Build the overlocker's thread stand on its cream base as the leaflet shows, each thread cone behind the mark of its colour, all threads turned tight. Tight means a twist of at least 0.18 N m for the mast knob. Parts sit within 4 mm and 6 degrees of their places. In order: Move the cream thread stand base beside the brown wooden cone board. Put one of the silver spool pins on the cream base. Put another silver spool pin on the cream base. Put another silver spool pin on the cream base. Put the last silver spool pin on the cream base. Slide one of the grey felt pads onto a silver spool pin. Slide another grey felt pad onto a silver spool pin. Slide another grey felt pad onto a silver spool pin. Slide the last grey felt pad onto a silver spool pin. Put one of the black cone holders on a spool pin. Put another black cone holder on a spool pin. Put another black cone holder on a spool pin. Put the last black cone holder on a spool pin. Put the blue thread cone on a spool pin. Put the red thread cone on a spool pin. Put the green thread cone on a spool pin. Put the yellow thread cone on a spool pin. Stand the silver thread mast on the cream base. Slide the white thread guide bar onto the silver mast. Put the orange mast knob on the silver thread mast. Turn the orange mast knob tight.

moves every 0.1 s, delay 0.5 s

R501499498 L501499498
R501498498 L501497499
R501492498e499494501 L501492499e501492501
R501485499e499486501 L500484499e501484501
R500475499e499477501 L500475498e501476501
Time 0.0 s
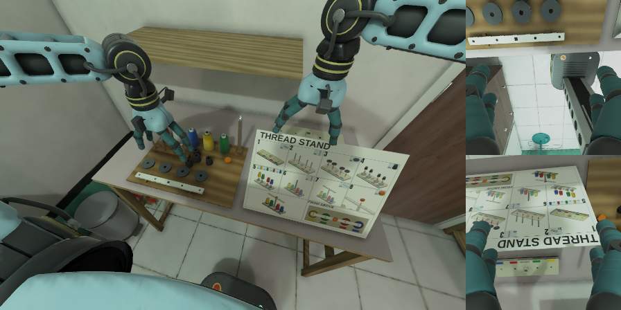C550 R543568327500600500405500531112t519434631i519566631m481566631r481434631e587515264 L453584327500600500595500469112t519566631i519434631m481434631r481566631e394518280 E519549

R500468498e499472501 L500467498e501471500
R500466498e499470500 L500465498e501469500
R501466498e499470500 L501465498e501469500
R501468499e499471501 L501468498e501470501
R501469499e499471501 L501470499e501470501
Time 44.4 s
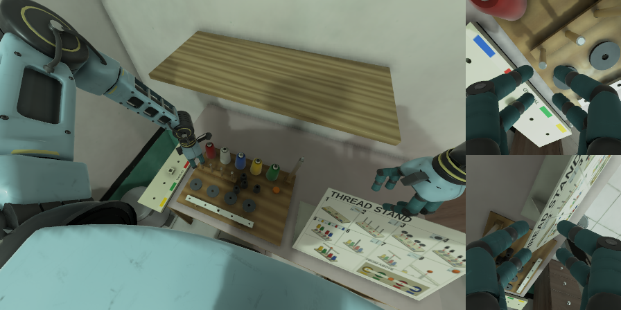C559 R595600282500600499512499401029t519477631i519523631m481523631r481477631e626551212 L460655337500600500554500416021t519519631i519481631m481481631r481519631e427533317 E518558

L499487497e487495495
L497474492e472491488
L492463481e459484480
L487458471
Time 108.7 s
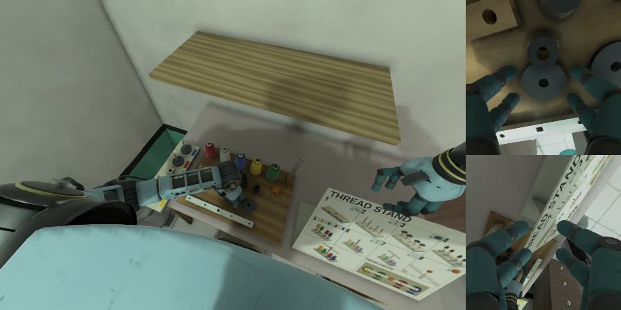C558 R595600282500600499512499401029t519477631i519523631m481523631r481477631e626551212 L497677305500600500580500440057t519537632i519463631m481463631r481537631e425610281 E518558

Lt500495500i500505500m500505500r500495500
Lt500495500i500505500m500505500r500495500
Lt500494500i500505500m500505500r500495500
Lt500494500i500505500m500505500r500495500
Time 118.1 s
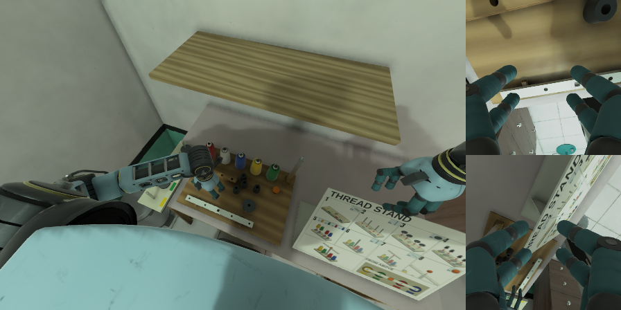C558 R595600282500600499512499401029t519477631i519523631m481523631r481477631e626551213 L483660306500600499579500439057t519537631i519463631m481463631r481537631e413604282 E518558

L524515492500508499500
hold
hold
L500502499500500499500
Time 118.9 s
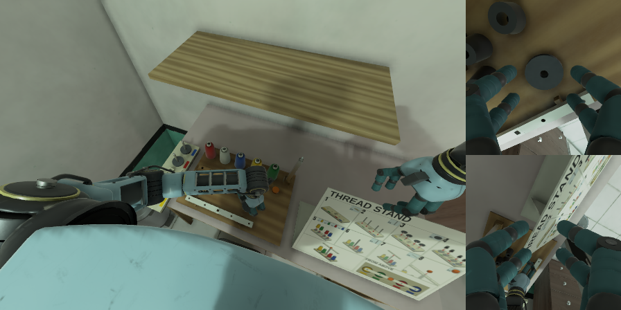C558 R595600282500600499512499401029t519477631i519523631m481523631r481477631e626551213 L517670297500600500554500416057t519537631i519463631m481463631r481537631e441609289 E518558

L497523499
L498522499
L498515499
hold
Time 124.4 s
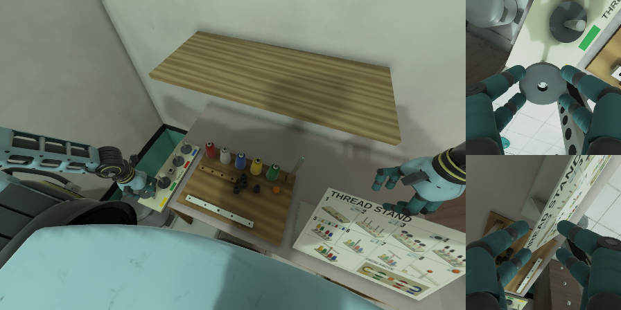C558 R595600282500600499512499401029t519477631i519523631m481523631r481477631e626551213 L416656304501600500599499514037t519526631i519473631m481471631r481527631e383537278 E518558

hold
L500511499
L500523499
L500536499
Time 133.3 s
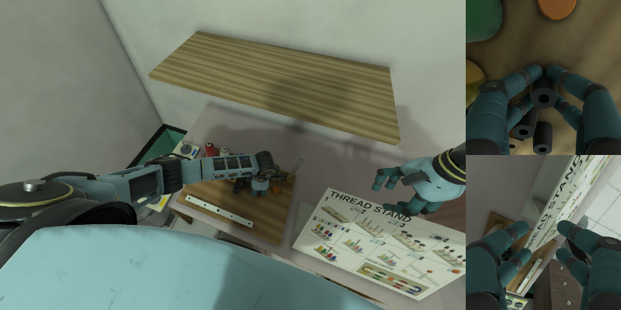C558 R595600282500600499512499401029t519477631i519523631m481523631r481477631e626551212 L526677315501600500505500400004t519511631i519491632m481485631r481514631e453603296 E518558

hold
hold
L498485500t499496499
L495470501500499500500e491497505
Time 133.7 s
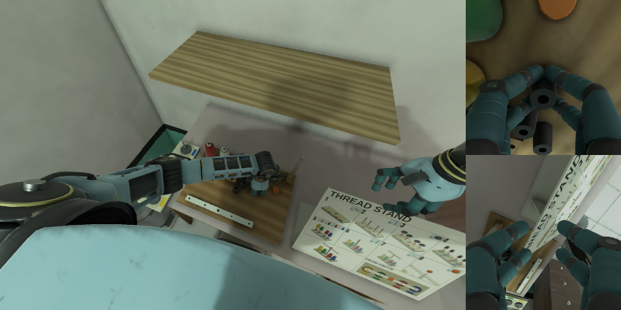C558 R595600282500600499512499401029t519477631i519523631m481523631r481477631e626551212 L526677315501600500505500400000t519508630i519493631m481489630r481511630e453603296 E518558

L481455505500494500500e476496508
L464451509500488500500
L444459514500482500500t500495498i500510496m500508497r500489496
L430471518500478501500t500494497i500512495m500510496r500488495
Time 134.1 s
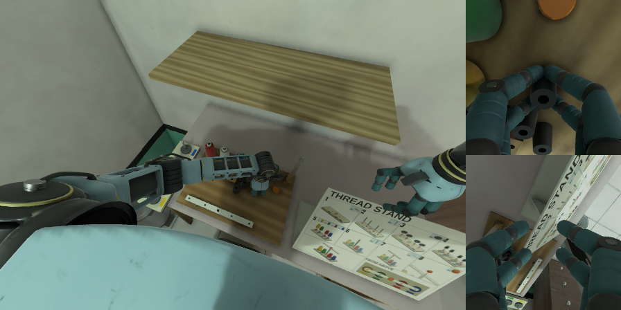C558 R595600282500600499512499401029t519477631i519523631m481523631r481477631e626551212 L526677315501600500505500400000t519508630i519493630m481488630r481512630e453603296 E518558

L421482522499475501500i500512494
L418488525499473501500t499494497r500488495e435488491
L419490530499473501500i500512494m500510496
L420491533500473501500
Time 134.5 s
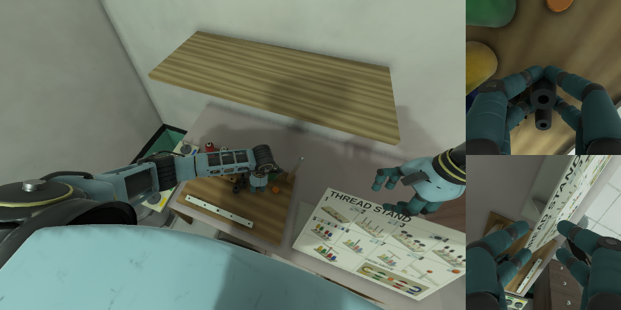C558 R595600282500600499512499401029t519477631i519523631m481523631r481477631e625551212 L520664316501600500511500401000t519508630i519493631m481488630r481512630e442602298 E518558

L423490538500473501500
L425490542500473501500
L428490547500472501500t499497499i500508497m500506498r500492497
L431491550500473500500
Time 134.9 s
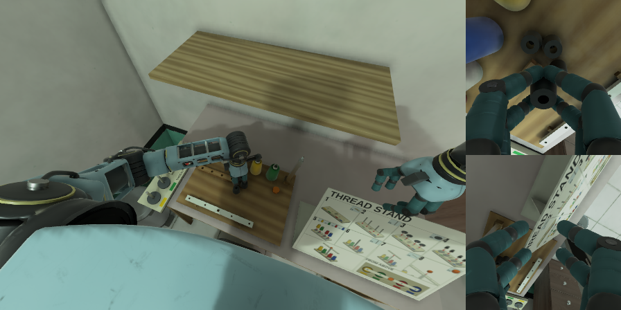C559 R595600281500600499512499401029t519477631i519523631m481523631r481477631e626551212 L498658323501600500536499407000t519507630i519493630m481489630r481511630e423599296 E518558

L434491554500473500500e484485500
L437490557500473500500
L440490558500473501500
L445492556501475501500t500495498i500510495m500508497r500490496
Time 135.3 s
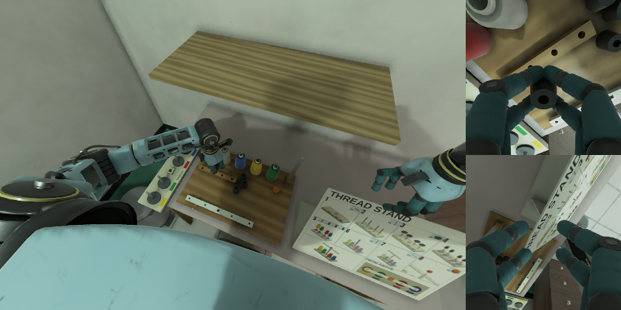C558 R595600282500600499512499401029t519477631i519523631m481523631r481477631e626551212 L474656335501600500561499421000t519507630i519493630m481489630r481511630e408592294 E518558

L457499546501480501500i500511495m500509497r500489496
L469505532501486501500t500494498i500512494m500510496r500487495
L483507518501492501500
Li500513494m500510495
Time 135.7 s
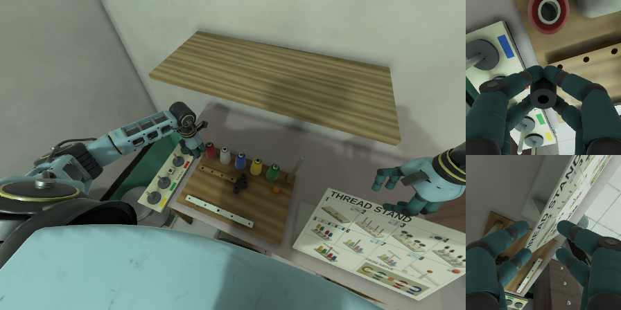C558 R595600282500600499512499401029t519477631i519523631m481523631r481477631e626551212 L455653351501600499581499442000t519507630i519493631m481488630r481512631e404587294 E518558

Lt499494497
Lt499497498i500509496m500507497r500491496
Lm500506498
hold
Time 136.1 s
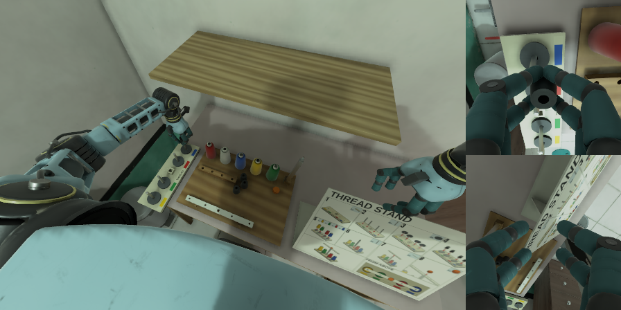C559 R595600281500600499512499401029t519477631i519523631m481523631r481477631e626551212 L441653365501600499592499460000t519506630i519493631m481489630r481511631e407586298 E518558

Lt499496499
hold
hold
hold
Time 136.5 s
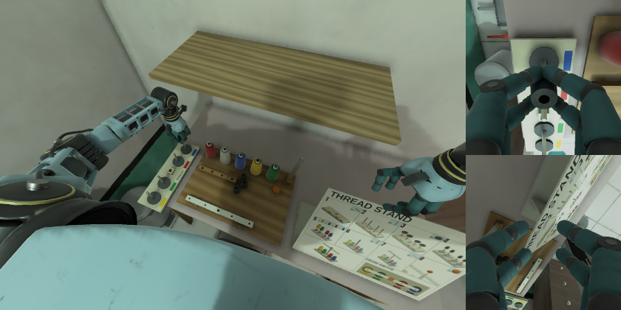C559 R595600281500600499512499401029t519477631i519523631m481523631r481477631e626551212 L440654367500600500593500462000t519507630i519493631m481489630r481511631e408586298 E518558

hold
L500501499
L500503498
L500505498
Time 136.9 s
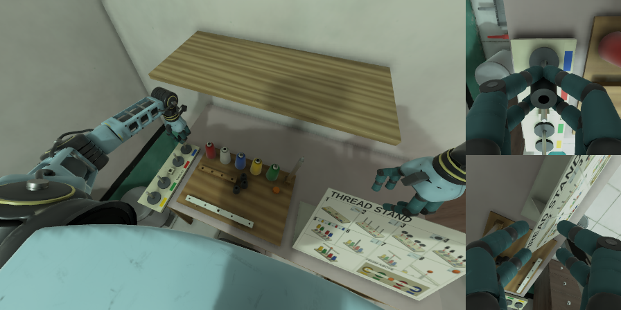C559 R595600281500600499512499401029t519477631i519523631m481523631r481477631e626551212 L440654367500600500592500462000t519507630i519493631m481489630r481511631e408586298 E518558

L499506498
hold
hold
hold
L500500499
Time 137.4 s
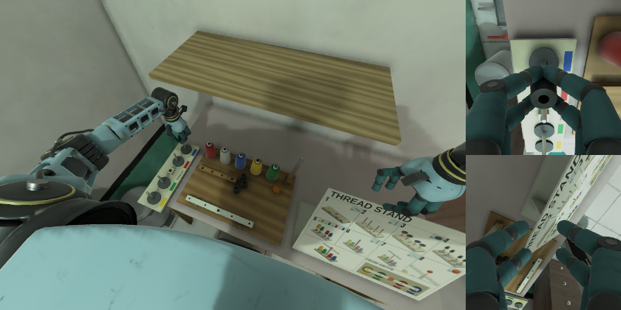C559 R595600281500600499512499401029t519477631i519523631m481523631r481477631e626551212 L440655366500600500592500462000t519507630i519493631m481489630r481511631e408586298 E518558

hold
hold
L500510499
L500520499
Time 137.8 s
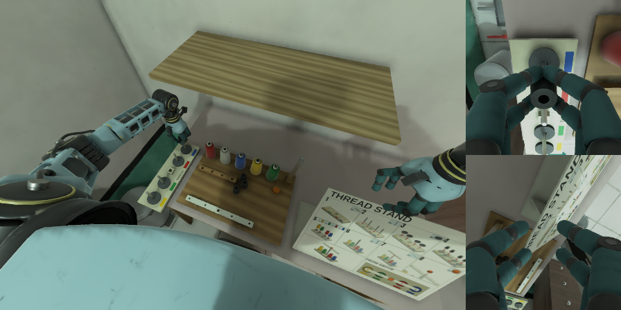C559 R595600281500600499512499401029t519477631i519523631m481523631r481477631e626551212 L440656366500600500592500462000t519507630i519493631m481489630r481511631e408586298 E518558

L500532499
L500537499
L500535499t499495498i500510496m500508497r500489496
L500529498i500511496m500509497
L499518498t499500499i500505497m500504498r500494497
Lt499508500i500494499m500496500r500503499
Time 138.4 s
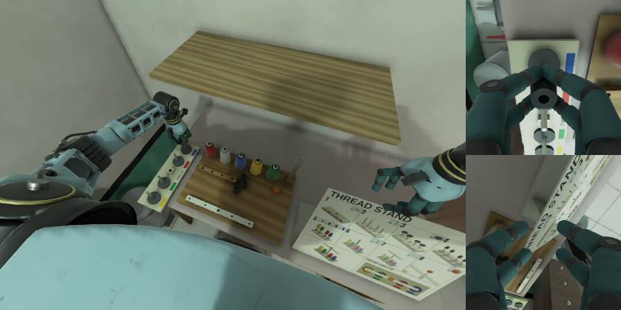C559 R595600281500600499512499401029t519477631i519523631m481523631r481477631e626551212 L440661366500600500592500462000t519507630i519493631m481489630r481511631e410588298 E518558

L499503499t499514501i500487500m500491501r500509500
Lt499514501i500485500m500490501r500509500
Lt500510501i500487501m500491501r500508501
Lt500503500i500494500m500496500r500504500
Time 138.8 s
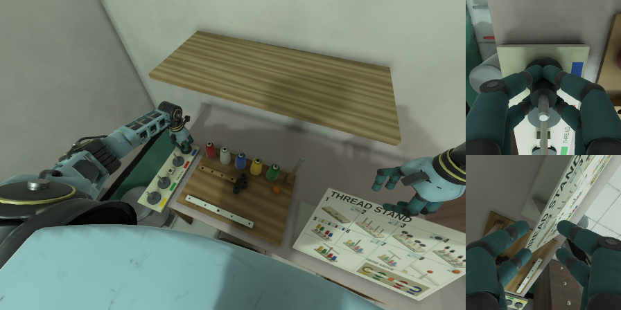C559 R595600281500600499512499401029t519477631i519523631m481523631r481477631e626551212 L440670366500600500592500462000t519507630i519493631m481489630r481511631e414591298 E518558

Li500499500m500499500r500501500
hold
L500499499
hold
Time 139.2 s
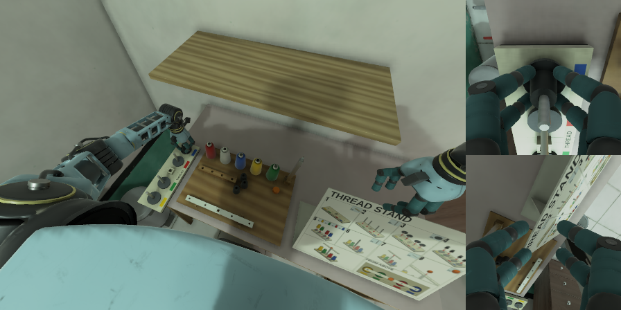C559 R595600281500600499512499401029t519477631i519523631m481523631r481477631e626551212 L440671366500600500592500462025t518521631i519480631m481480631r481520631e414591298 E518558

hold
L500486499
L500471499
L500452498
L502440494t500505500i500495500m500495500r500505500e478484497
L509440480e474484491
L517448463499502500500i500496500
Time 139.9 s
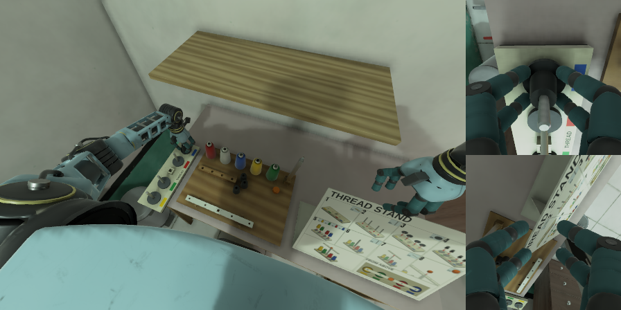C559 R595600281500600499512499401029t519477631i519523631m481523631r481477631e626551212 L440671366500600500592500462027t518521631i519478631m481479631r481521631e414591298 E518558

L526468447499503500500
L533488436499504500500
L540505431499505499500
L545513431499505499500
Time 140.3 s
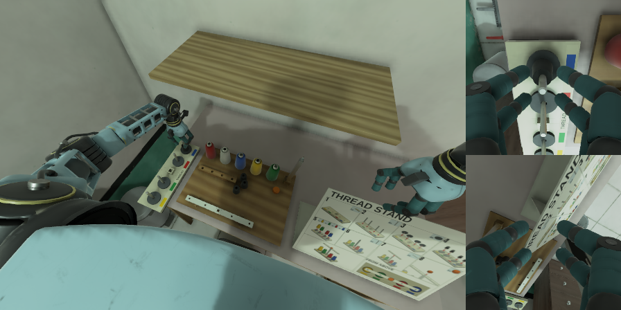C559 R595600281500600499512499401029t519477631i519523631m481523631r481477631e626551212 L441655365500600501592500462033t518525631i519476631m481476631r481524631e407586297 E518558

L550516434499505499500
L554517438499505499500
L559517443499505499500
L563517447499505499500e533534498
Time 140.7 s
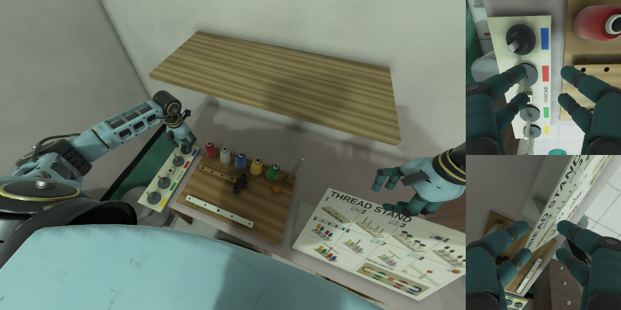C558 R595600281500600499512499401029t519477631i519523631m481523631r481477631e626551212 L450648349500600501591501459036t518526631i519474631m481474631r481526631e399584291 E518558

L567517453499505499500e542537500
L569516458500505499500e549537501
L570515463500504500500e554533502
L566515467500504500500e555528501
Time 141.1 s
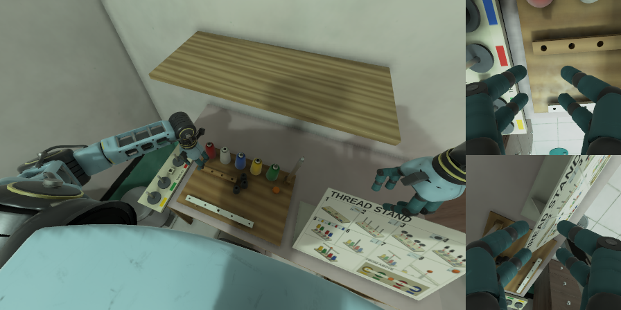C558 R595600282500600499512499401029t519477631i519523631m481523631r481477631e626551212 L466654330500600501589500454036t518526631i519474631m481474631r481526631e401589289 E518558

L553517474
L537518482500503499500
L520514490
hold
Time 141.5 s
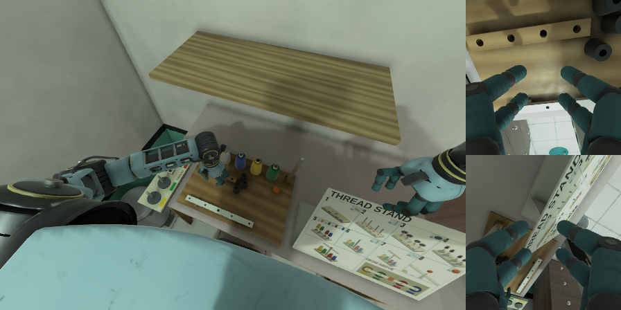C558 R595600282500600499512499401029t519477631i519523631m481523631r481477631e626551213 L486659317500600500586500450036t518526631i519474631m481474631r481526631e415600289 E518558

hold
hold
hold
hold
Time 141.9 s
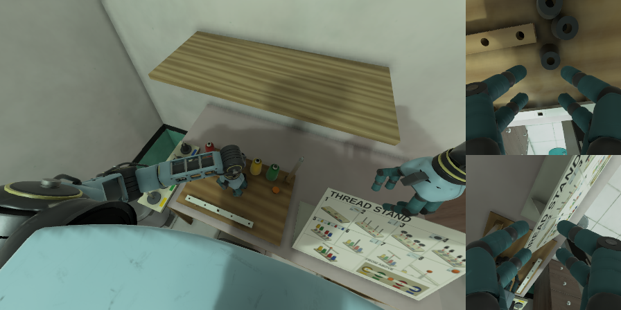C558 R595600282500600499512499401029t519477631i519523631m481523631r481477631e626551212 L500664310500600500585500447036t518526631i519474631m481474631r481526631e426606289 E518558

hold
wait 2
L498500500
hold
hold
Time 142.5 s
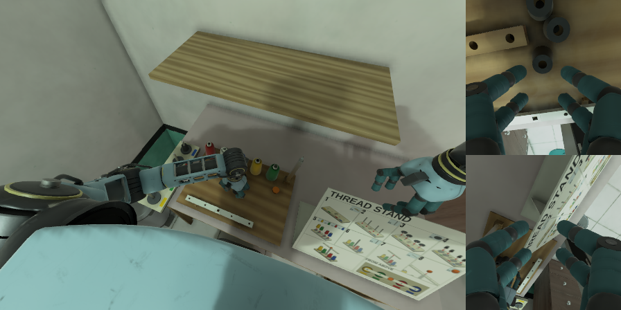C558 R595600282500600499512499401029t519477631i519523631m481523631r481477631e626551212 L501665310500600500585499447036t518526631i519474631m481474631r481526631e427606289 E518558

hold
L499509499
L499517498
L499523498
L498522498
L498515499
hold
L499503500
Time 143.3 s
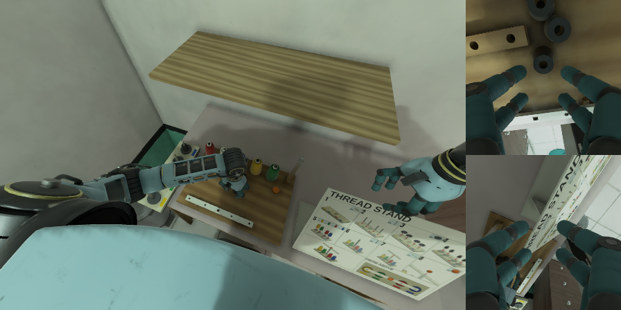C558 R595600282500600499512499401029t519477631i519523631m481523631r481477631e626551212 L501666310500600500585499447036t518526631i519474631m481474631r481526631e427607288 E518558

Lt500495500i500505500m500505500r500495500
hold
Li500505500m500505500
Lt500496500i500505500m500505500r500495500
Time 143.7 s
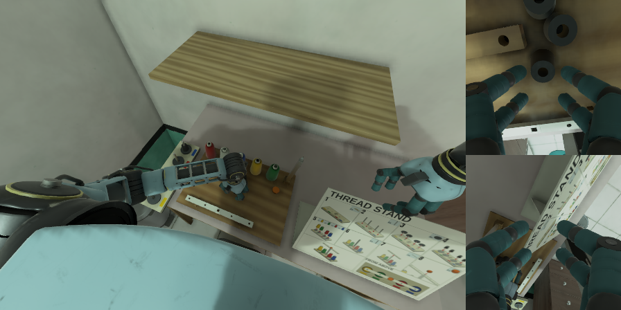C558 R595600282500600499512499401029t519477631i519523631m481523631r481477631e626551212 L501673310500600499585499447036t518526631i519474631m481474631r481526631e428607287 E518558

Lt500496500i500505500m500505500r500495500
Lt500501500i500501500m500505500
Lt500501500i500499500m500505500r500495500
Lm500505500r500495500
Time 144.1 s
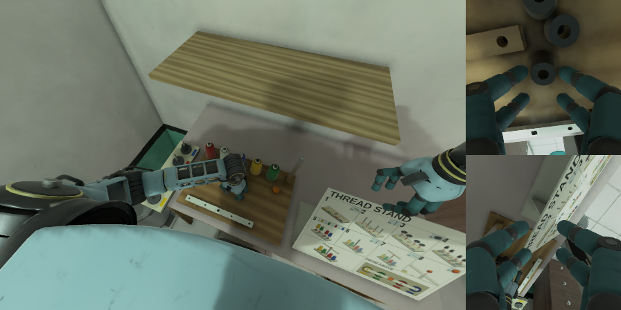C558 R595600282500600499512499401029t519477631i519523631m481523631r481477631e626551212 L501673310500600500585499447028t518522631i519478631m481477631r481523631e428607287 E518558

Lm500505500
Lm500505500r500495500
Lm500505500r500495500
Lm500505500
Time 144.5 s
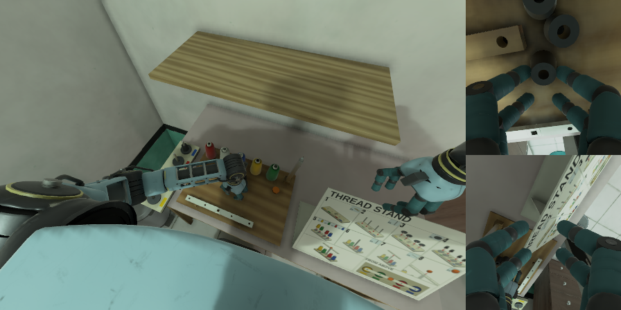C558 R595600282500600499512499401029t519477631i519523631m481523631r481477631e626551212 L501673310501600500585499447026t518521631i519479631m481483631r481518631e428607287 E518558

Lm500505500r500495500
Lm500505500r500495500
Lm500504500r500495500
Lt500498499i500504499m500502499r500498499
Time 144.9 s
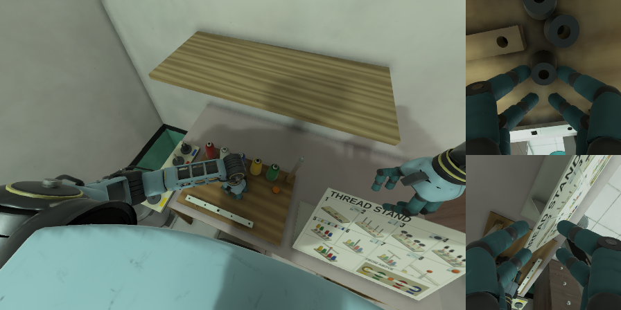C558 R595600282500600499512499401029t519477631i519523631m481523631r481477631e626551212 L501673310500600500585499447027t518522631i519478631m481488631r481513631e428607287 E518558

Lt500494499i500509498m500507497r500493497
Lt500495500i500506500m500503500r500497500
Lt500498500i500503499m500504499r500496499
Lt500496498i500508497m500509496r500491496
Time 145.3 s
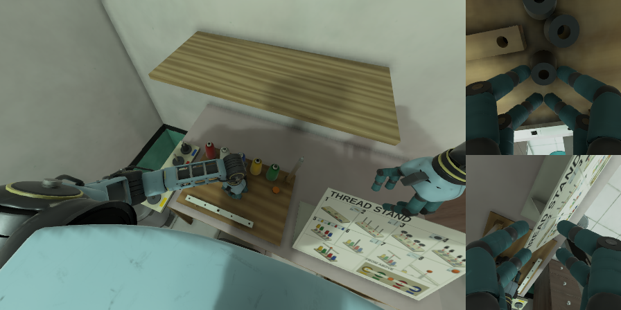C558 R595600282500600499512499401029t519477631i519523631m481523631r481477631e626551212 L501673310500600500585499447027t518522631i519478631m481493631r481508631e428607287 E518558

Lt500492497i500514495m500514493r500486493
hold
Lm500514493r500486493
hold
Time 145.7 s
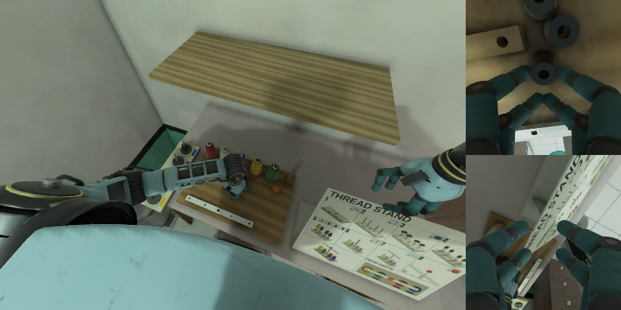C558 R595600282500600499512499401029t519477631i519523631m481523631r481477631e626551212 L501673310501600500585499447024t518520631i519480632m481494632r481507632e428607287 E518558

hold
L497486500
L493472503500499500500
L476464511500497500500
